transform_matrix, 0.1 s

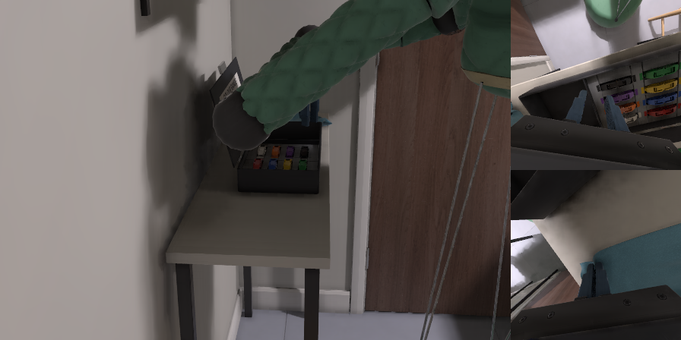R 800 -186 25, -22 -8 -97, 92 33 -23, 3. L 605 52 123, 0 0 -100, -10 99 0, 34. Base. Camera -383 1341 593, 63 -69 -35, -74 -67 -2
right matrix: -0.337 0.916 -0.218 0.800 0.941 0.327 -0.083 -0.186 -0.005 -0.233 -0.972 0.025; gripper: 0.003
left matrix: -0.995 -0.101 0.001 0.605 -0.101 0.995 -0.003 0.052 0.000 -0.003 -1.000 0.123; gripper: 0.034
base: 0.000 0.000 0.000

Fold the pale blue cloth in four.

right matrix: -0.384 0.902 -0.197 0.797 0.923 0.375 -0.083 -0.183 -0.001 -0.214 -0.977 0.024; gripper: 0.006
left matrix: -0.995 -0.101 0.000 0.605 -0.101 0.995 -0.002 0.052 0.000 -0.002 -1.000 0.123
